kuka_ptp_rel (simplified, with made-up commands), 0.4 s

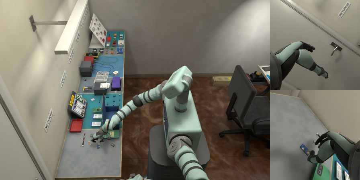R joints 39 29 -51 80 37 -69 73, 534 -134 37, 0 0 -100, 100 5 0, 15, tips 14 20 90, 14 59 92, 6 37 62. L joints 44 124 -58 135 6 -26 112, 424 396 395, 56 6 -82, -82 17 -55, 81, tips 13 10 103, 18 -89 104, 3 -89 105. Torso joints 365. Base. Camera 260 875 1450, 0 -75 -66, -100 1 0

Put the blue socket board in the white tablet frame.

R: PTP_REL {A1 -0.31, A2 -0.15, A3 -0.12, A4 -0.69, A5 -0.58, A6 1.36, A7 -0.25}
R: GRIP(15.5)
L: PTP_REL {A1 0.00, A2 0.03, A3 0.02, A4 0.05, A5 0.04, A6 -0.04, A7 0.00}
